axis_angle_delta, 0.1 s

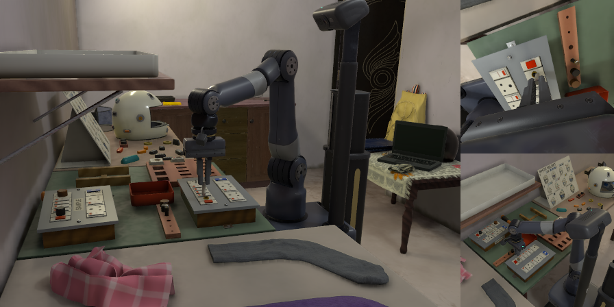R 398 206 93, 1 0 -100, 100 2 1, 9. Base. Camera 614 1330 462, -24 -94 -25, -97 25 1

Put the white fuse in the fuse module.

position: -0.4 -0.1 -0.1; rotation: -0.33 0.94 -0.12 0.3; gripper: 0.6
base: 0.0 0.0 0.0
